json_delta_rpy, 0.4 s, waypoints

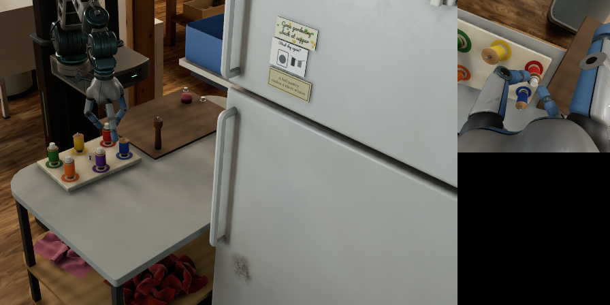R 493 -249 93, 0 0 -100, 40 92 0, 26, tips 0 -23 158, 123 0 139, 0 23 158, -124 0 139. Camera 1808 -1103 988, -57 62 -54, 70 71 7

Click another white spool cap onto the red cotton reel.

{"arm": {"position": {"x": 0.0, "y": -0.1, "z": 2.7}, "thumb": {"thumb_x": 0.0, "thumb_y": 0.4, "thumb_z": 0.0}, "index": {"index_x": -0.1, "index_y": 0.0, "index_z": -0.1}, "middle": {"middle_x": 0.0, "middle_y": -0.2, "middle_z": 0.0}, "ring": {"ring_x": -0.1, "ring_y": 0.0, "ring_z": -0.2}}}
